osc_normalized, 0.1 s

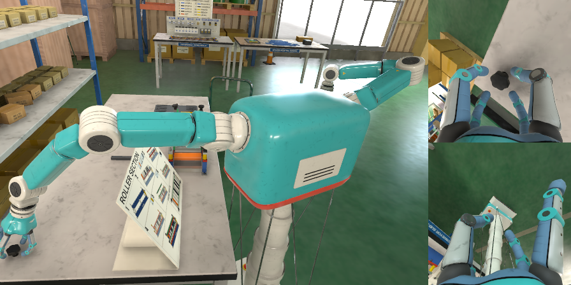R 273 -422 1067, 1 1 -100, -99 12 -1, 32, tips 0 -23 123, 92 0 112, 0 23 123, -94 0 111. L 159 871 882, -5 39 -92, 79 -55 -28, 54, tips 0 33 123, 33 0 123, 0 -34 123, -33 0 123. Base. Camera -580 626 1586, 76 -42 -49, -45 -89 6

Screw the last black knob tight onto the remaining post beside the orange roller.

[0.000, 0.000, 0.000, 0.000, 0.000, 0.000, 0.49, 0.000, 0.000, 0.000, 0.000, 0.000, 0.000, 0.000, 0.000, 0.000, 0.000, 0.000, 0.000, -0.001, 0.007, -0.019, 0.000, 0.000, 0.000, 0.15, 0.000, 0.000, 0.000, 0.000, 0.000, 0.000, 0.000, 0.000, 0.000, 0.000, 0.000, 0.000, 0.000, 0.000, 0.000]
